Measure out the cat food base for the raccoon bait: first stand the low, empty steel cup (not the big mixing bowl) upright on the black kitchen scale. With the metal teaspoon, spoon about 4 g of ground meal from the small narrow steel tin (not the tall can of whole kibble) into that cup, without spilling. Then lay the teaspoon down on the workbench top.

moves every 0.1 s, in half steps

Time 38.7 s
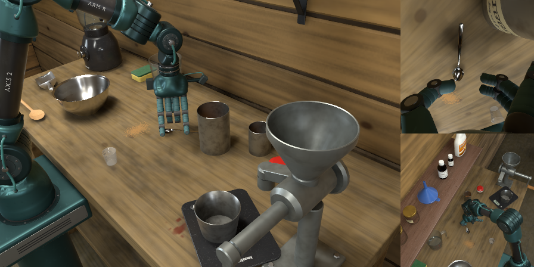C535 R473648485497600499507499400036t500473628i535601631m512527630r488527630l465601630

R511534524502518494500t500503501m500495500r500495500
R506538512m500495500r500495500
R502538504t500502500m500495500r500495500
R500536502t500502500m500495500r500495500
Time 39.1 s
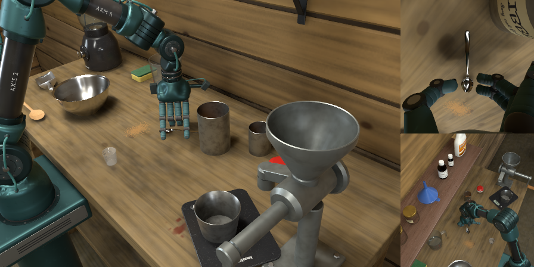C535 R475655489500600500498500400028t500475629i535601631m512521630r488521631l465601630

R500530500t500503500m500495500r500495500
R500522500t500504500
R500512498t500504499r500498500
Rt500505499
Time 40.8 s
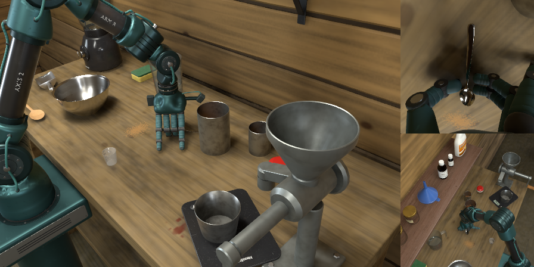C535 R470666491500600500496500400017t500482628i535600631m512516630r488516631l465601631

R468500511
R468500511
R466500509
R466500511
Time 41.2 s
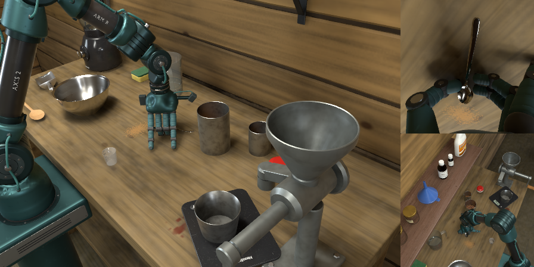C535 R463666493500600500496500400017t500482628i535600631m512516630r488516631l465601631

R470500509
R474500509
R482500505
hold
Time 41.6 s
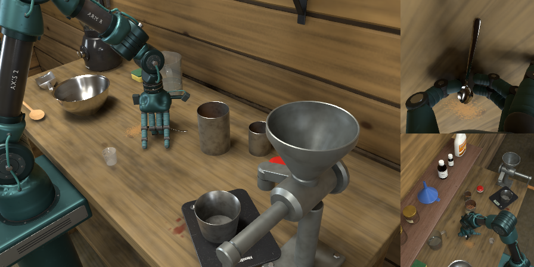C535 R459666494500600500496500400017t500482628i535600631m512516630r488516631l465601631

hold
hold
R506500500t500499500r500501500
R514498499t500498500m500502500r500502500
R522494497
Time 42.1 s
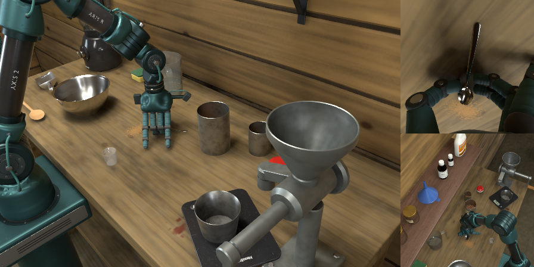C535 R460665494500600500496500400018t500481628i535600631m512517630r488517631l465601631

R526488493
R530482493t500497500m500503500r500502500
R534478493t500498500m500501500r500501500
R538482492500504500500t500497500m500502500r500502500
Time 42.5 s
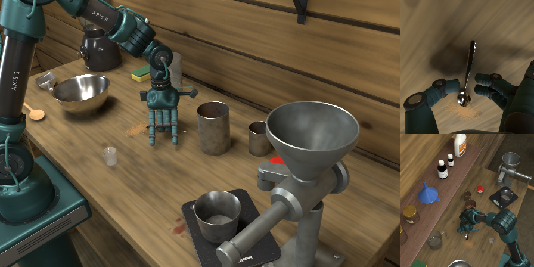C535 R466662493500600500496500400022t500479628i535600631m512519631r488519631l465601631

R540486490500508500500t500498500
R542492490500510500500
R542494490500510500500
R538498490500508498500
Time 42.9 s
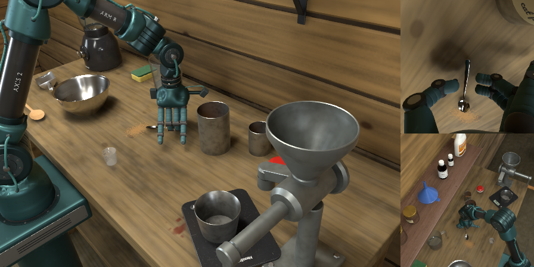C535 R474660491500600500489500401025t500478628i535600631m512520631r488520631l465601631

R530498491500506498500
R516498495
R508498498500502500500
hold
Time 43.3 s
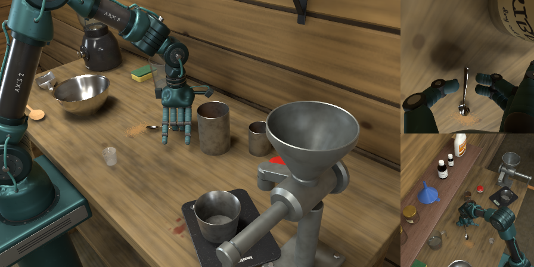C535 R477660490500600500487500401025t500478628i535600631m512520631r488520631l465601631

hold
hold
R500504500492498502500t500504500i500502498m500496500r500496500l500502498
R502508500486498501500t500506500m500495500r500495500
R502510502488498502500m500495500r500495500
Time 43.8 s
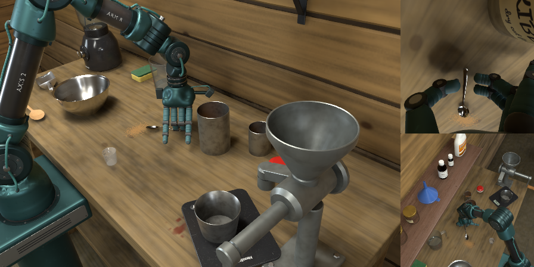C535 R478661490499600495488495401019t500480628i535599632m512517631r488517631l465600632

R500510500i500503497m500495500r500495500
R500510500498500500500t500503500m500495500r500495500
R500510500t500503500m500495500r500495500
R500510500t500503500m500495500r500495500
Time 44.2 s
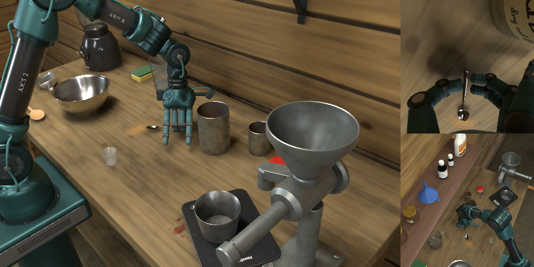C535 R478663490499600493488493401010t500484628i535599632m512512631r488512631l465600632

R500510500t500504500m500495500r500495500
R500512500t500504500m500495500r500495500
R500512500t500505500m500495500r500495500
R500510500t500505500m500496500
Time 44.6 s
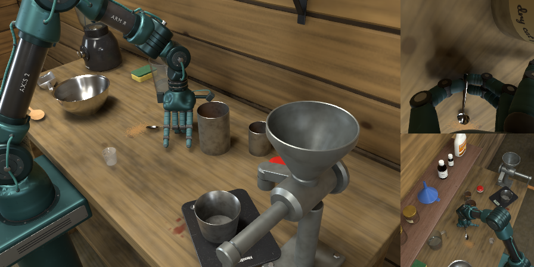C535 R478665490499600493488493401001t500487629i535599632m512506631r488506631l465600632

R500508500t500505500
R500508500t500505500
R500508500t500501499m500499499r500498499
Rt500502498i500502498m500497498r500496498l500501499
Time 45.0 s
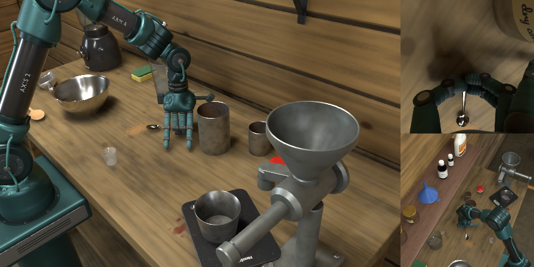C535 R478666490499600493488493401000t500491628i535599632m512504630r488505631l465600632

Ri500499500l500499501
R498496500i500498501l500498502
R498488500i500501499m500499500
R500482498508500498500t500499500i500504497m500502500r500501499l500500499
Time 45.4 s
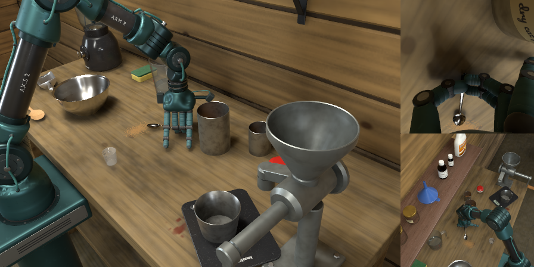C535 R478665490499600493488493401000t500492627i535594636m512503630r488503630l465598634

R500480498514500499500t500499501i500504497m500503501r500503501l500503497
R500482496512500498500t500495501i500504497m500508501r500508501l500505495
R500488500t500492502i500504496m500510501r500511501
Rt500489501i500504496m500512500r500512500
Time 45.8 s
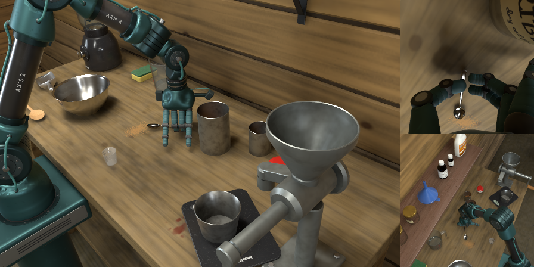C535 R478662490500600500488500401005t500488628i535598633m512511630r488511631l465602630

R500498500t500489501m500511500r500511500
hold
Ri500507494
Rt500497500
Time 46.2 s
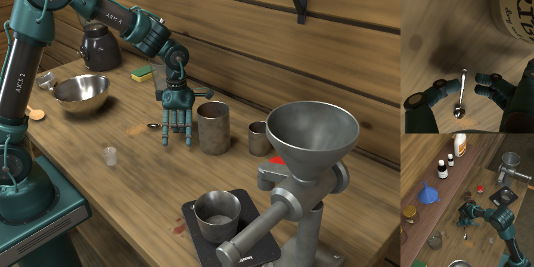C535 R478662490500600500488500401022t500479628i535600632m512520630r488520631l465602629

Ri500504496
R500502502500502500500m500499500r500499500
R500504506500508500500
R500508506500510500500i500501499
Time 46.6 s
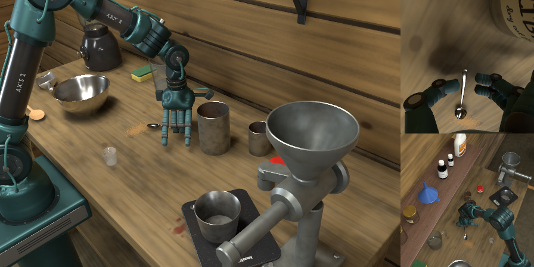C535 R478662490500600500485500401023t500478628i535602629m512519630r488519631l465602629

R500510504
R500512500
R500512500
R500512500
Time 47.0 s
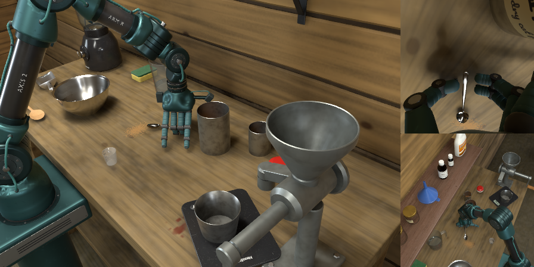C535 R478664491500600500484500401023t500478628i535603629m512519630r488519631l465602629

R500514500
R500514500
R500514500t500501500
R500512500
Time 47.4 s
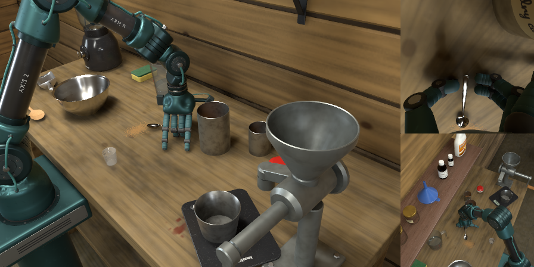C535 R478667491500600500484500401022t500478628i535603629m512519630r488519630l465602629

R500500500
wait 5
R500506500502500500500
R500510498504500500500t500501500m500499500r500499500
Rt500505500m500495500r500495500
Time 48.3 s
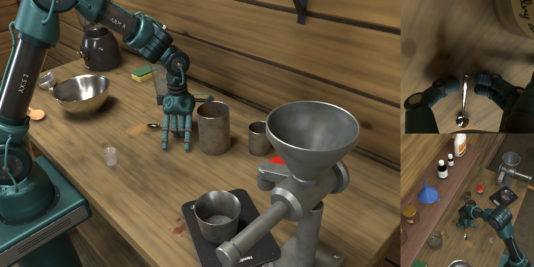C535 R478667491500600501484501401022t500479628i535603629m512519630r488519630l465602629

R500508500502500500500m500496501r500496501
Rm500496501r500496501
Rm500496501r500496501
Rt500503501m500496501r500496501
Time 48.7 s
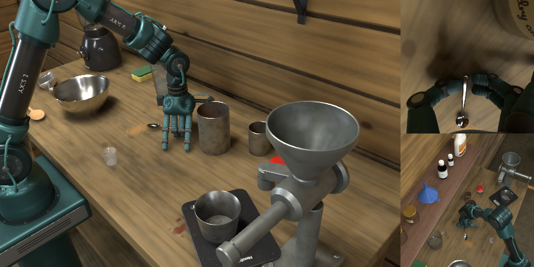C535 R478667491500600502483502401013t500483628i535603629m512514630r488514630l465603629

Rm500496501r500496501
Rt500504500m500496501r500496501
Rt500504500m500496501r500496501
Rt500504500m500496500r500496500
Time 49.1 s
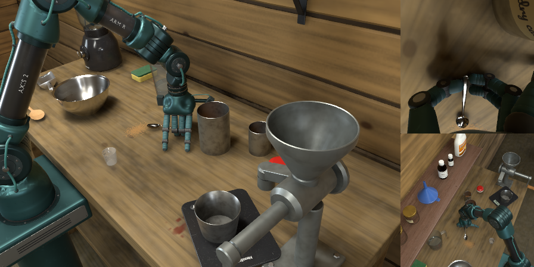C535 R478667491500600502484502401006t500485628i535603629m512509630r488509630l465603629

Rt500504500m500496500r500496500
Rt500499500m500500501r500498500
Rt500501499i500498502m500499500r500500499l500499501
Ri500495504l500497503
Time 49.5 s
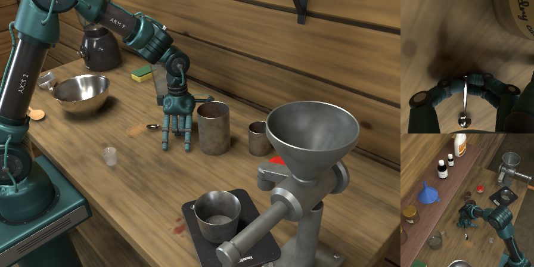C535 R478667491501600502484502401003t500486628i535603629m512508630r488507630l465603629

R498508500t500502499i500494505m500499500r500499500l500495504
Ri500494505l500494505
Ri500494505l500494505
hold
Ri500494505l500494505
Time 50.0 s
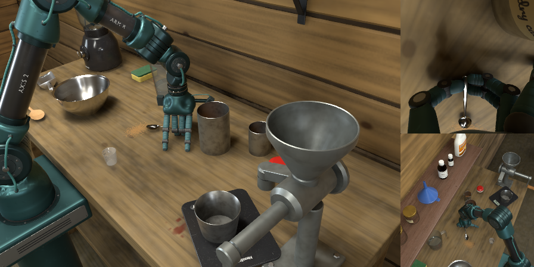C535 R478667491500600501484501401003t500486628i535601631m512507630r488507630l465601631

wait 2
R498506502
R498504500
R498502500i500494505l500494505
R498500500
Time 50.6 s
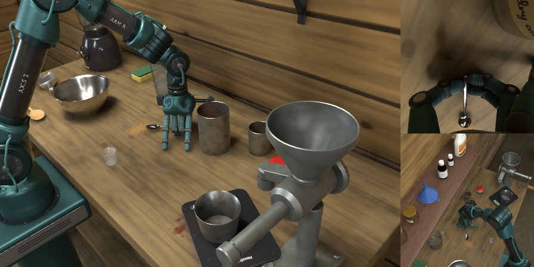C535 R478667490500600500484500401003t500486628i535600631m512508630r488507630l465600631

R500498502i500494505r500498499l500494505
R500498502i500494505m500498500l500494505
R500496502i500494505l500494505
R500494502l500494505
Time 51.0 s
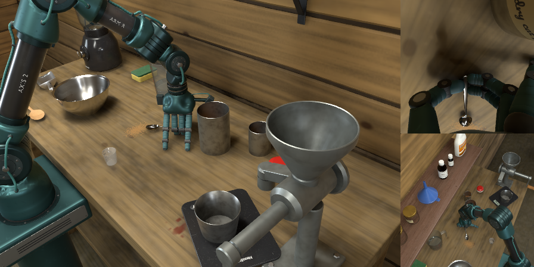C535 R478666490500600501484501401003t500486628i535597634m512507630r488507630l465597634

R500492502
R500488500t500503499i500498502l500498502
R500482500
R500474500
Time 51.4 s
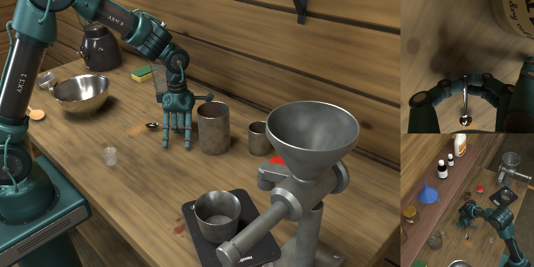C535 R478664491500600501484502401003t500486628i535593637m512507631r488507630l465592638

R500468500
R500466500
R500470500
R500476500
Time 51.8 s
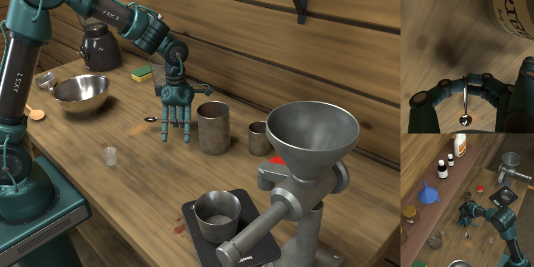C535 R478658491500600502484502401003t500487628i535592638m512507631r488507630l465592638

R500486500
hold
hold
hold
R500484500498498494500
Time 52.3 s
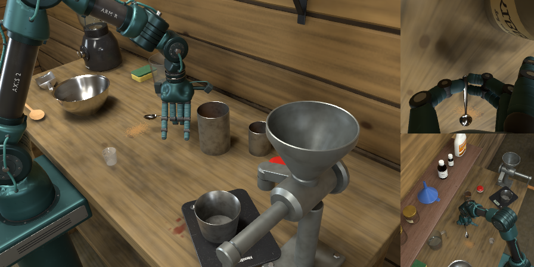C535 R478656491500600502484502401003t500487628i535592638m512507631r488507630l465592638

R500464500498498488500
R498440500497496482500
R500428498495496478500t500502499r500497498
R502416498493492474500
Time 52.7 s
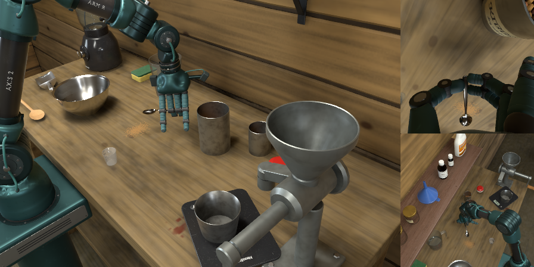C535 R478646490511599500486502401003t500487628i535592638m512507631r488507630l465592638

R508410496493490470500
R522410495495486468500
R536416493497484468500
R554426492499478468500
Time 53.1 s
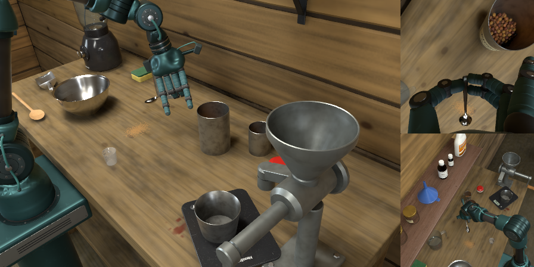C535 R482629489531595499495501400003t500486629i535592638m512507631r488507630l465592638

R567432489501474468500
R577440485501472470500
R581442483503472470500
R583446483503470470500
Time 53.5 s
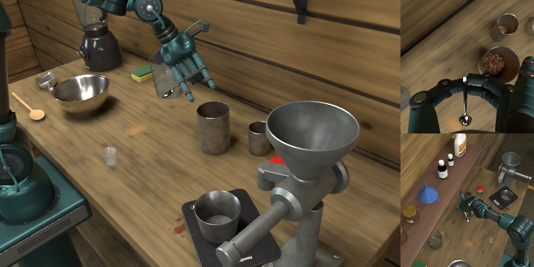C535 R496617487548587507513501401002t500486629i535592638m512507631r488507630l465592638

R581448481505468470500
R581456479505468470500
R581464477507468472500
R581476477509466474500
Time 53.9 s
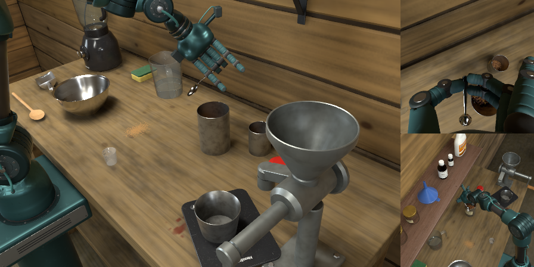C535 R512608484561576521533499406002t500486629i535592638m512507631r488507630l465592638

R581482475513464476500
R579488473513466478500
R579492471513466478500
R573498471513466478500
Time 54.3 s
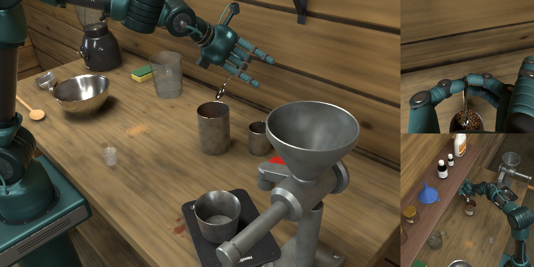C535 R527605480564565541554499416002t500486629i535592638m512507631r488507630l465592638

R569502469515468481500
R557510470515470481500
R547518474517474481500
R533526477517480481500
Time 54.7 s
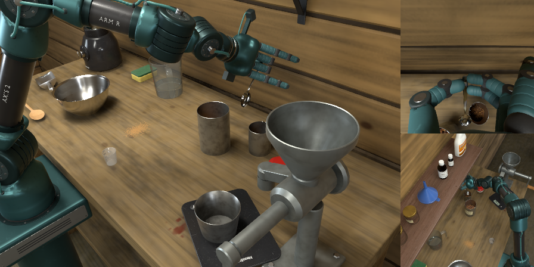C535 R539606475562552558569498428002t500486629i535592638m512507631r488507630l465592638

R525532479517484483500
R517534483517486485500
R515534485517488487500
R511528486512492490500
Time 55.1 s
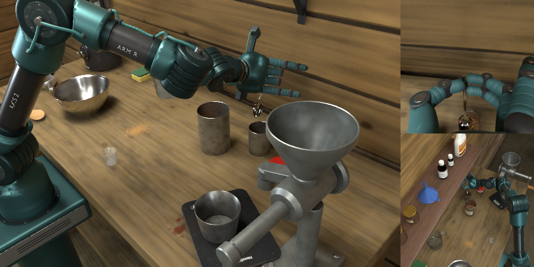C535 R543612471561539569576498435002t500486629i535592638m512507631r488507630l465592638

R506522490508494492500
R502512494
R502506498504498498500
hold
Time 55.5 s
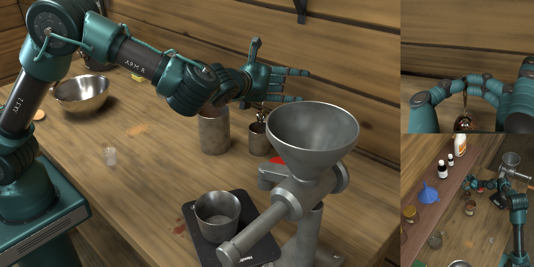C535 R544614470560534572577498437002t500486629i535592638m512507631r488507630l465592638

hold
hold
R498508498502500496500
R496518496504500492500
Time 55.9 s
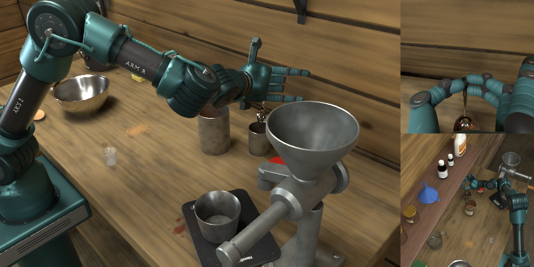C535 R544614470560533573577498437002t500486629i535592638m512507631r488507630l465592638

R494532492508500490500
R494542490510498488500
R494550492510498490500
R494554494508500492500
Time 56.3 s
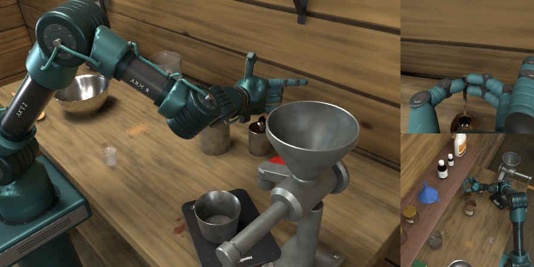C535 R543622468562524575578496437002t500486629i535592638m512507631r488507630l465592638

R494552496506500494500
R496552494506500494500
R498544496
R500534498
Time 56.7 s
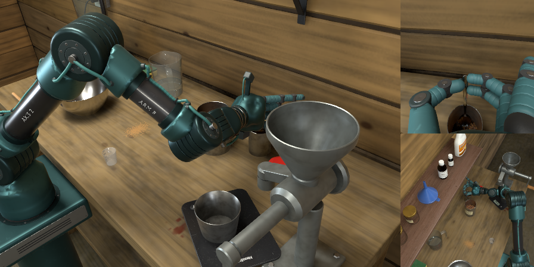C535 R542631467563519576577496437002t500486629i535592638m512507631r488507630l465592638

R500524502
R502520504496500504500
R504516506490500510500
R506510508481500515500
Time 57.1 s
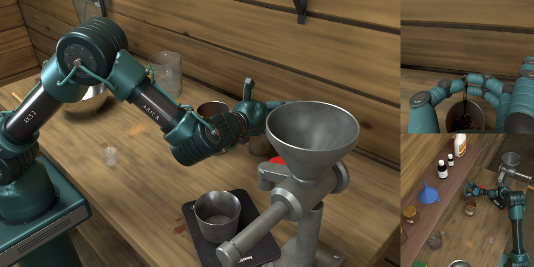C535 R542636468562523575578496437002t500486629i535592638m512507631r488507630l465592638

R506508506479500517500
R506508504479500517500
R504510502481500515500
R502508502481500513500
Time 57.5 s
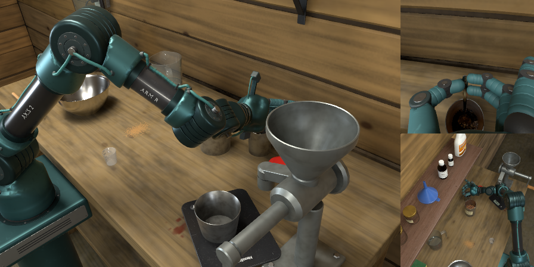C535 R543637469559538571578496438003t500486629i535592638m512507631r488507630l465592638

R500510502483500513500
R500508502483500513500
R500508502483502513500
R502506502486502511500
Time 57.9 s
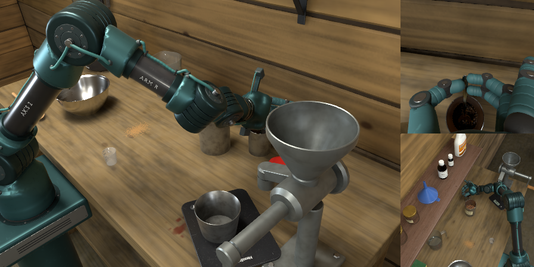C535 R543639469555551566578496438003t500486629i535592638m512507631r488507630l465592638

R504502506486500511500
R508496508485500513500
R512490512483500513500
R513492515481500515500
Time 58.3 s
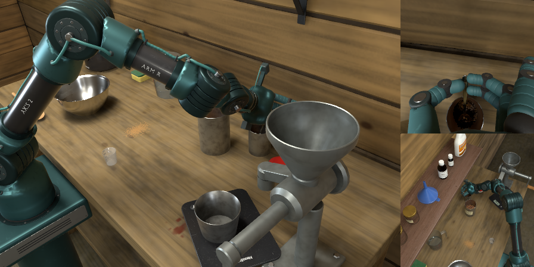C535 R544639470550561561578497438003t500486629i535592638m512507631r488507630l465592638

R515494519477500517500
R515498519475500521500
R515500521473500523500
R515502519473500523500
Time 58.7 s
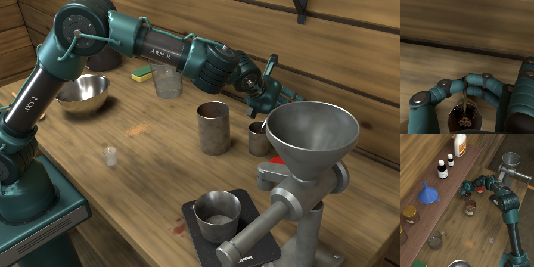C535 R547639474541576550579498439002t500486629i535592638m512507631r488507630l465592638

R515502519473500521500
R515504517475500521500
R513496517477500517500
R510490512481500513500
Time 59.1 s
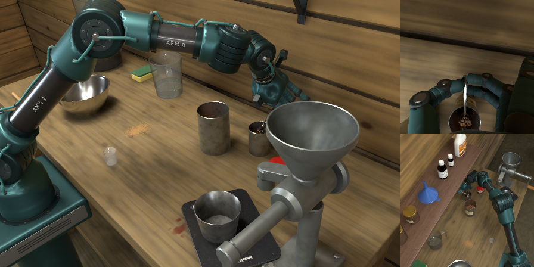C535 R550640477530588537579498439002t500486629i535592638m512507631r488507630l465592638

R508478510488500508500
R506476508494500506500
R506474506
R504478504
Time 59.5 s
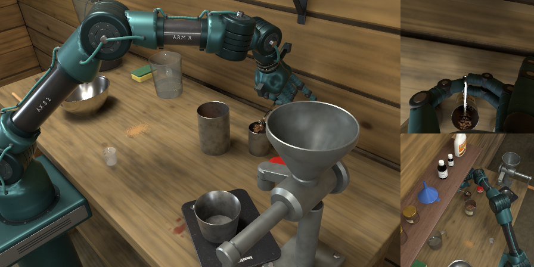C535 R551635478526591532579498439002t500486629i535592638m512507631r488507630l465592638

R502486502
hold
hold
hold
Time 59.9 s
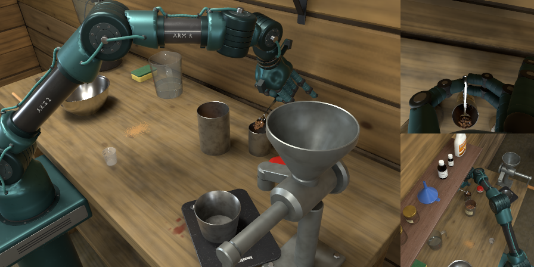C535 R551634479526591532579498439002t500486629i535592638m512507631r488507630l465592638

hold
hold
R496500498498500502500
R494498494496498504500
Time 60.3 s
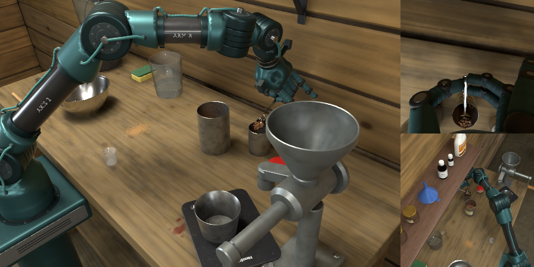C535 R551634478526591531579498439002t500486629i535592638m512507631r488507630l465592638

R490496492492496506500
R486498487490492508500
R481498483488490510500
R477500477488488510500
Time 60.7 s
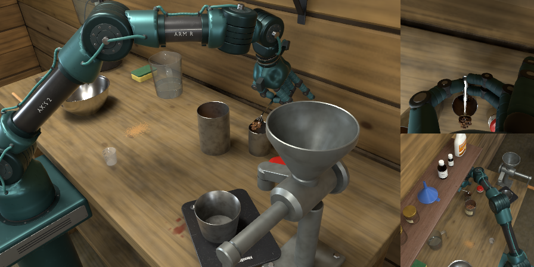C535 R548633475520595526583498444002t500486629i535592638m512507631r488507630l465592638

R469502469486484509500
R464504461484480509500
R458504452486476509500
R452504448488474508500
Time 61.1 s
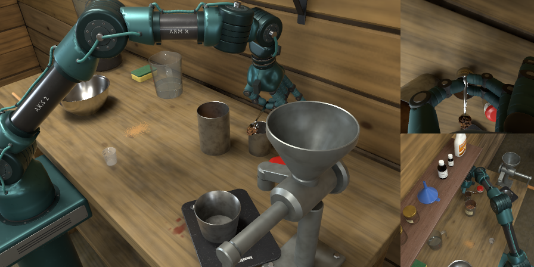C535 R540634467511597519590498456002t500486629i535592638m512507631r488507630l465592638

R446504440492472506500
R442502438494470504500
R439500429498468504500
R437500429500468502500
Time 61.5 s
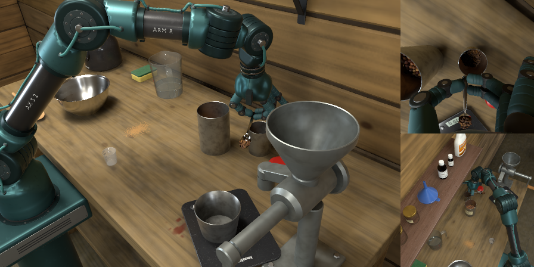C535 R529634455505598518597499475002t500486629i535592638m512507631r488507630l465592638

R435498423500468500500
R435498423500470500500
R435498423500470500500
R435500421502470502500
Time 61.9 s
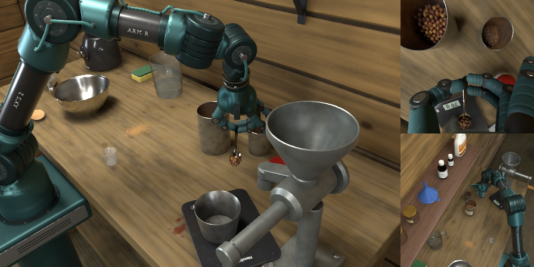C535 R517634440502598519600499495002t500486629i535592638m512507631r488507630l465592638

R433498419502468502500
R435500417502468502500
R437498421500470500500
R441500422502474498500
